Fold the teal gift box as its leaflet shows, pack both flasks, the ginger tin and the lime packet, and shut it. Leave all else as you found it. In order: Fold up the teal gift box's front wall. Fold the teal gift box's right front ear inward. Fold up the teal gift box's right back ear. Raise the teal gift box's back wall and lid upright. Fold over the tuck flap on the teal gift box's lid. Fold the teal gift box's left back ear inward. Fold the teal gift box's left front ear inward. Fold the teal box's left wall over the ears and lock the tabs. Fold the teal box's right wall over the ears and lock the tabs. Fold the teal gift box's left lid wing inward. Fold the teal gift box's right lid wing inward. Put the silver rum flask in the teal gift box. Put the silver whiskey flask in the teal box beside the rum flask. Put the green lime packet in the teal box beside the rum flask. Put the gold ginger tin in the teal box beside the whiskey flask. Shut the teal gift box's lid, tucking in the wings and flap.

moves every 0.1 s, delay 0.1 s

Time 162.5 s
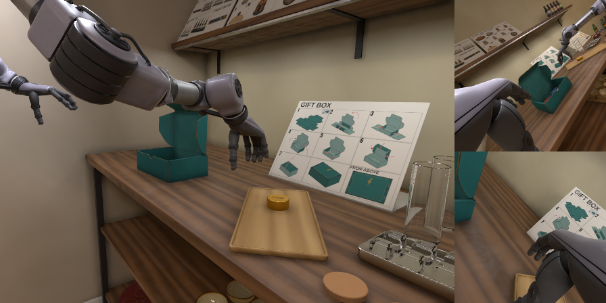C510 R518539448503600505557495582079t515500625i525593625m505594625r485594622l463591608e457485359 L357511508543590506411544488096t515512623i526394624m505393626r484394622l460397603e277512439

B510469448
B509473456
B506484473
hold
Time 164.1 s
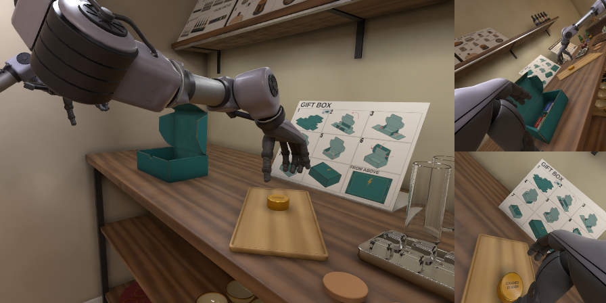C510 R536539420504600504568494573079t515500625i525593625m505594625r485594622l463591608e463485340 L385511502544590500410544501096t515512623i526394624m505393626r484394622l460397603e297512447

R500540502t500504500i499495500m500495500r500496500
R498541503r500496500
R499528501t500501500i500499500m500500499
R501518499t500506500i500496500m500498500
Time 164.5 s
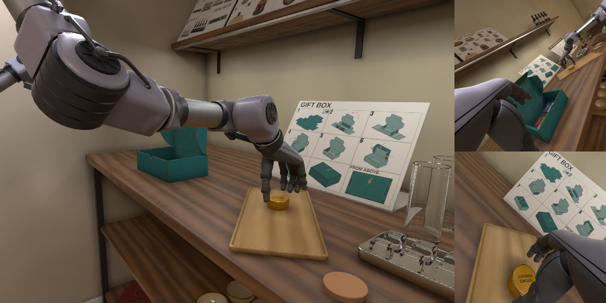C510 R536553421503600504568495573070t515503625i524589625m505589625r485590622l464587610e458493347 L385511502544590500410544501096t515512623i526394624m505393626r484394622l460397603e297512447

R500512500t500500499i500499500m500499500r500499500
Rt500501500i500499500
R500501500i500502500
Ri500501500
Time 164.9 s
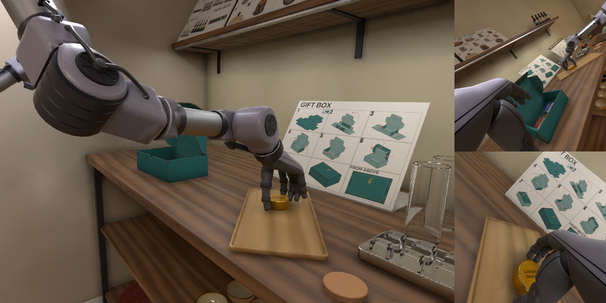C510 R536557421504600504568494573068t515505624i524587625m505588625r485589622l464587610e456495350 L385511502544590500410544501096t515512623i526394624m505393626r484394622l460397603e297512447

hold
hold
hold
hold
R499500500
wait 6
Rt500501500i500497500m500498500r500498500l500500499
Rt500505500i499494500m500494500r500495500l501497500
Rt500508500i499491500m500491500r501492500l501494499
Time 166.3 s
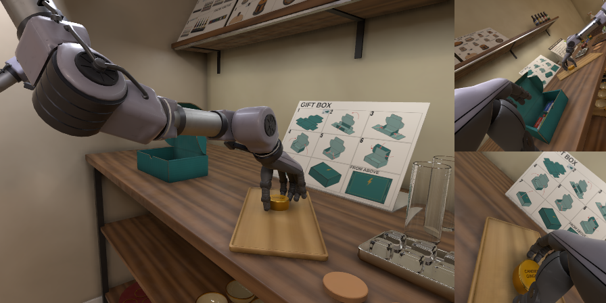C510 R535557421504600504568495573067t515505625i524587625m505588625r486588622l464586610e456495349 L385511502544590500410544501096t515512623i526394624m505393626r484394622l460397603e297512447

Rt500510500i499495500m500490500r501490500l501494499
Rt500509500i500495500m500495500r500495500l501495498
Rt500503500i500495500m500496500r500495500l500500499
Rt501505499i500496500m500498499r500495500l500499500
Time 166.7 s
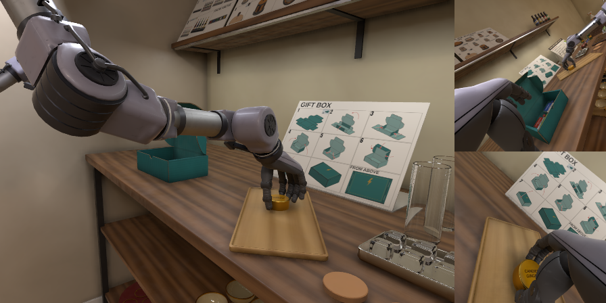C510 R535557421504600504568495573050t515514625i523579625m505579625r486578622l466577610e456495349 L385511502544590500410544501096t515512623i526394624m505393626r484394622l460397603e297512447

Rt501518497i499492499m500494499l501497500
Rt502531493i499487498m500491498
Rt502530493i499485497m500490498
Rt503529493i499483497m500486497r500499500l500498500
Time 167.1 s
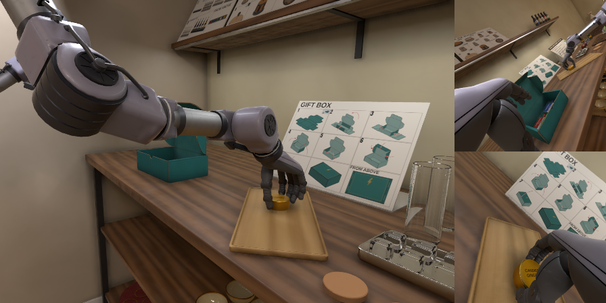C510 R535557421504600504568494573046t515517624i523577625m505579625r487573622l466574609e456495349 L385511502544590500410544501096t515512623i526394624m505393626r484394622l460397603e297512447

Rt503525494i499484497m500486497r500496500l501496500
Rt503522495i499486497m500488497
Rt503519496i499489498m500491498
Rt502516497i499491498
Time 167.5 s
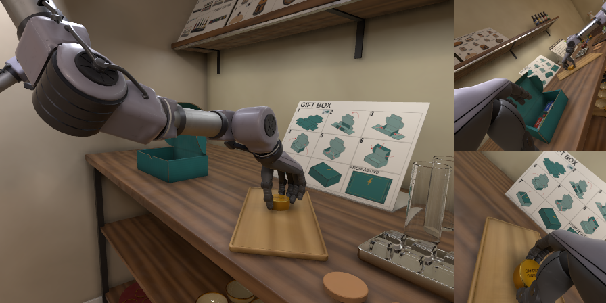C510 R535557421504600504568494573045t514517624i523576625m505578625r487570622l467571609e456495349 L385511502544590500410544501096t515512623i526394624m505393626r484394622l460397603e297512447

Rt502515498i499492499
R500498500t502514498i499493499
R500492500m500492499
R500481501t501514498
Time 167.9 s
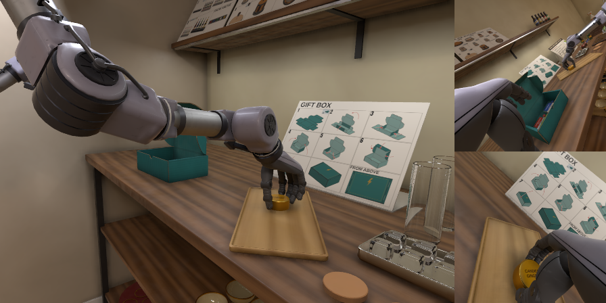C510 R535557421504600504568494573046t515516624i523576625m505578625r487570622l467570609e456495349 L385511502544590500410544501096t515512623i526394624m505393626r484394622l460397603e297512447

R497463503500498500500
R490452507500493500500
R474465519500485500500
R458484531500478501500t500513498i500494499m500493498
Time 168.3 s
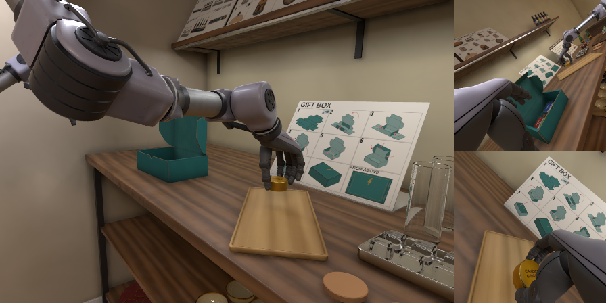C510 R533542422504600504565494576046t515516624i523576625m505578626r487570622l467570609e461488342 L385511502544590500410544501096t515512623i526394624m505393626r484394622l460397603e297512447

R449494537500475501500
R448495538500474501500t500512498
R449496538500474501500t501513498
R449496538500473501500
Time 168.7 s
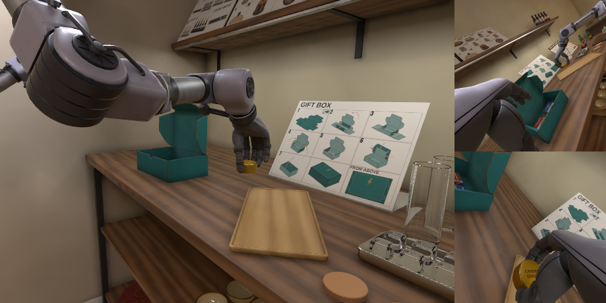C510 R514538437502600505536495593046t515515624i523576625m505578626r487570622l467570609e457493346 L385511502544590500410544501096t515512623i526394624m505393626r484394622l460397603e297512447

R449496538500473500500t501516497i500493499m500492498
R449496538500474500500
R448496539500474501500i500492499
R449496540500473501500t501516498
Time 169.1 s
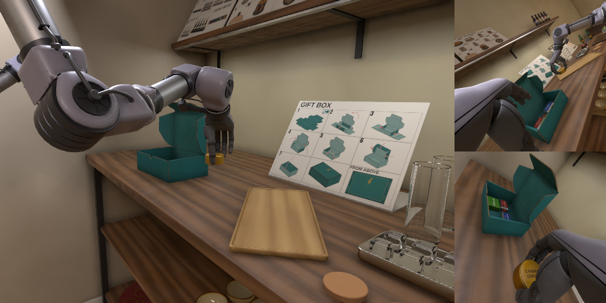C510 R492536452501600505498495600046t515515624i523576625m505577626r487570622l467570609e448504362 L385511502544590500410544501096t515512623i526394624m505393626r484394622l460397603e298512447

R450496540500473501500
R451497542500474501500
R454498545500474500500
R459499548500474500500
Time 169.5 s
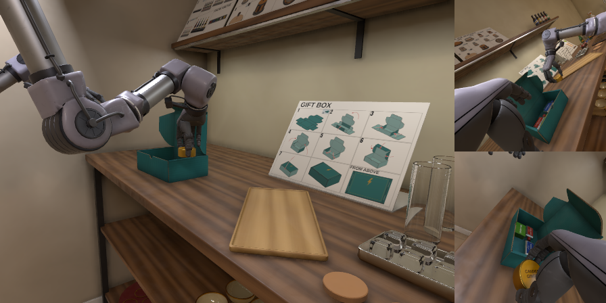C510 R471535470498600505460495592046t514515624i523575625m505577625r487570622l467570609e434510388 L385511502544590500410544501096t515512623i526394624m505393626r484394622l460397603e298512447

R467499551500475501500
R474499549500477501500
R486499530500486500500
hold
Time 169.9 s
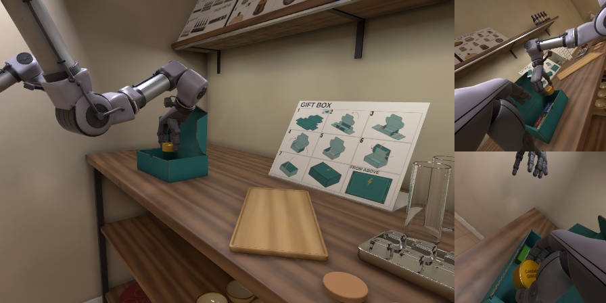C510 R456535491496600504429494571046t514515624i523575625m505577625r487570622l467570609e426504416 L385511502544590500410544501096t515512623i526394624m505393626r484394622l460397603e298512447

hold
R500500499
hold
hold
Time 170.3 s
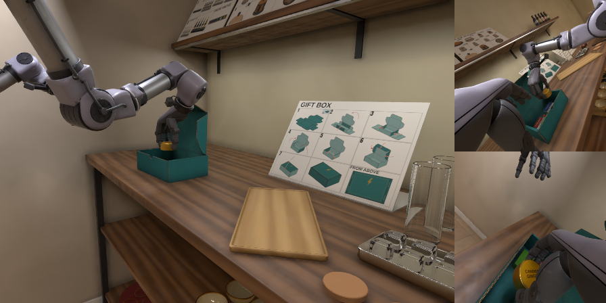C510 R455535493496600503427495568046t514515624i523575625m505577625r487570622l467570609e425503419 L385511502544590500410544501096t515512623i526394624m505393626r484394622l460397603e297512447

hold
hold
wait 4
R501521500
R501541500
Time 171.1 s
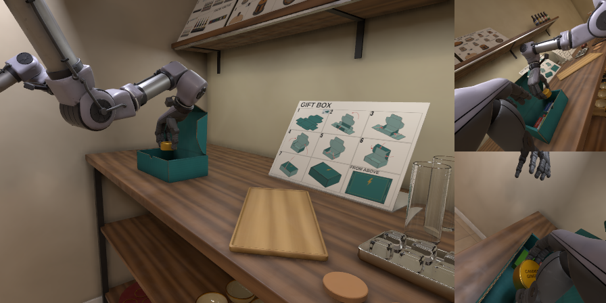C510 R455535493496600503427495568046t514515624i523575625m505577625r487570622l467570609e425503419 L385511502544590500410544501096t515512623i526394624m505393626r484394622l460397603e297512447

R499545499t502515498i500494499
R500537500
R500528500
R500519500
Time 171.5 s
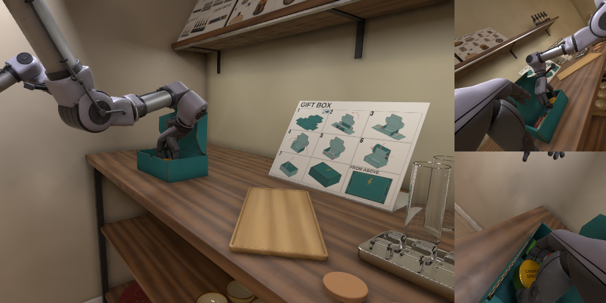C510 R455552493496600503427495568046t515515624i523576625m505577625r487570622l467570609e426504417 L385511502544590500410544501096t515512623i526394624m505393626r484394622l460397603e297512447

R500511500
R500506500
R500502500
hold
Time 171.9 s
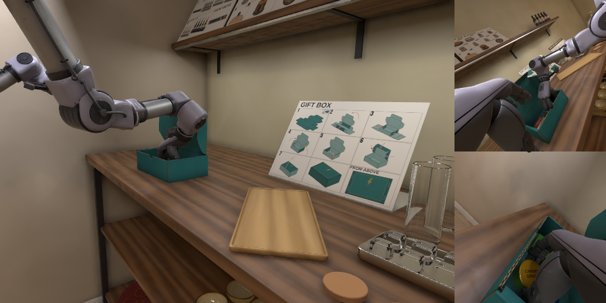C510 R455557493496600503427495568046t515515624i523576625m505577625r487570622l467570609e426504417 L385511502544590500410544501096t515512623i526394624m505393626r484394622l460397603e297512447

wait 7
R500500500t501514498m500493498
Rt500506500i500497500m500497500
Rt500499500i500501500m500501500
Rr500501500l500501500
Ri500501500m500501500
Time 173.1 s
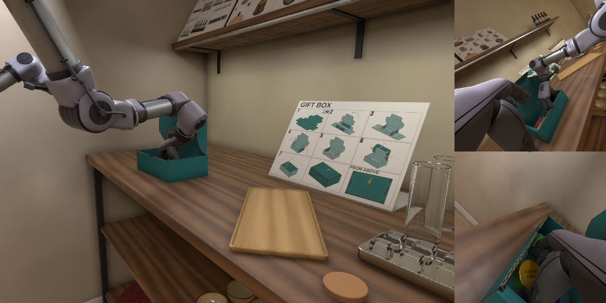C510 R455558493496600503427495568048t515514625i523576625m505578626r487570622l467570609e426504417 L385511502544590500410544501096t515512623i526394624m505393626r484394622l460397603e297512447

Rt500499500i500501500m500501500r500502500l500502500
Rt500498500i500502500m500502500r500503500l499503500
Rt500495500i501506500m500505500r499507500l499507500
Rt500495500i501507500m500506500r499511500l498508500
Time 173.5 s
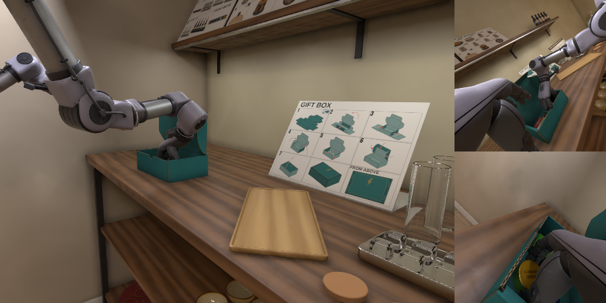C510 R455558493496600503427495568051t515512624i523578625m505580626r487572622l467572609e426504417 L385511502544590500410544501096t515512623i526394624m505393626r484394622l460397603e297512447

Rr499512500l498511500
Rt500499500
hold
hold
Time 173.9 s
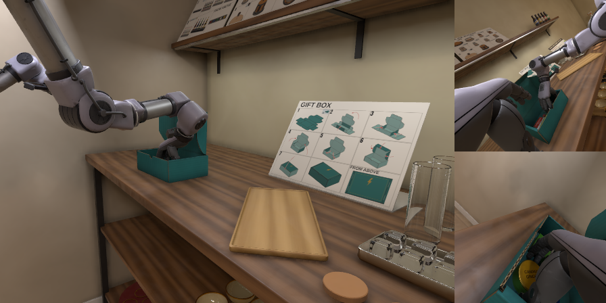C510 R455558493496600503427495568062t515508624i524585625m505586626r486585622l464585609e426504417 L385511502544590500410544501096t515512623i526394624m505393626r484394622l460397603e297512447

R500493500 L508499507500502499500
R500482500 L518497517500505498500
R501468501 L524495523499506497500
R500456500 L526495524499506496500
